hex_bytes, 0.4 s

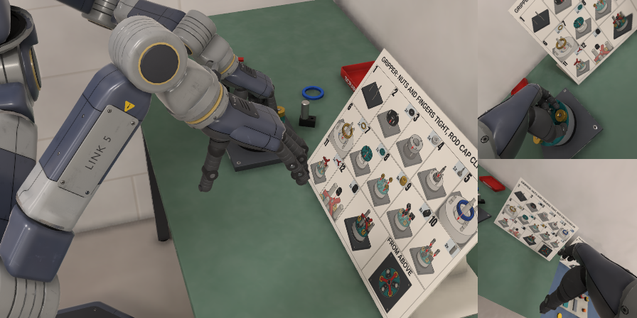R 3 538 619, 0 100 0, 96 0 28, 96, tips 15 -12 123, 21 106 124, 4 106 125, -13 107 122, -28 104 102. L 17 783 1064, 0 100 0, -100 0 -9, 20, tips 15 -22 124, 15 -71 125, 6 -43 72, -10 -41 63, -21 -39 56. Base. Camera 865, -1 64 77, 100 2 0

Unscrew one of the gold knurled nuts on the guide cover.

8067FE7FD8008008000008008008008008008008008008008008008008008008008887037DF8BC810884B0C80380D8008027E18008008008008018058328067FD816800800800
